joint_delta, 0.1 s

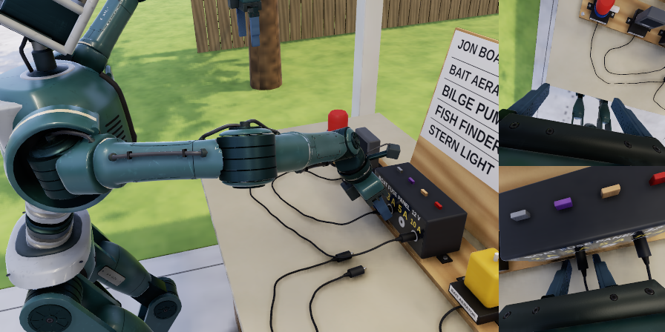R joints 97 31 -118 73 -102 49 -125, 662 -221 897, 50 -3 -87, -6 -100 0, 38. L joints 138 27 -123 70 -49 99 -147, 501 208 1212, 0 0 -100, 0 -100 0, 110. Torso joints 381. Base. Camera 186 -929 1496, 21 84 -50, 96 -28 -7

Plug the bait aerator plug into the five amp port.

R503502500505500503502500 B500500500
